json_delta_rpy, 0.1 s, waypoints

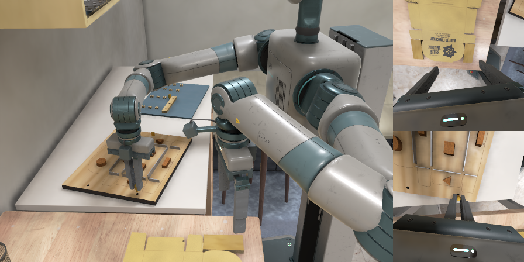R 574 54 53, 0 0 -100, -90 43 0, 12. L 355 366 207, 0 0 -100, 0 -100 0, 128. Base. Camera 516 980 761, -12 -86 -50, -99 16 -3

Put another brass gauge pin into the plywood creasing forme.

{"right": {"position": {"x": -0.2, "y": -1.4, "z": 0.0}, "grip": 0.00}, "left": {"position": {"x": -0.1, "y": -0.8, "z": 0.3}, "rotation": {"roll": 0.3, "pitch": 0.1, "yaw": 0.0}}, "base": {"forward": -0.6, "left": -0.2, "turn_left": 0.0}}
